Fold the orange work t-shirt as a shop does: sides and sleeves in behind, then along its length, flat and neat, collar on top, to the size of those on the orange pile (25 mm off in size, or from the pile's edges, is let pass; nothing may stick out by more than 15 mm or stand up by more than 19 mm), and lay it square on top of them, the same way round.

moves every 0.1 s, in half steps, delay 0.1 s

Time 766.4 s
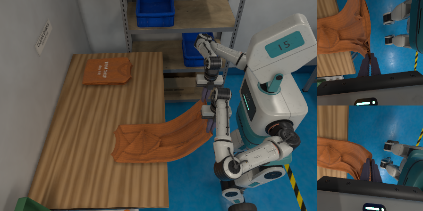C550 R556762478493600500600507501005e558718550 L556762428493600500600507501006e559719356

hold
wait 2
B501500500
B506500500
B515500500
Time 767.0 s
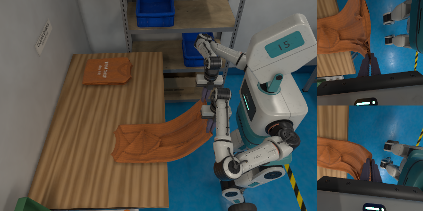C550 R555762478493600500600507501005e557718550 L556762428493600500600507501006e558719356

L498502501 B527500499
B538500499
B547500499
B554500499
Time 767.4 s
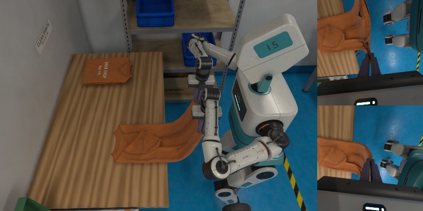C550 R542762478493600500600507501005e547718550 L543762428493600500600507501006e548719356

B560500498
B563500498
B564500498
B562500499
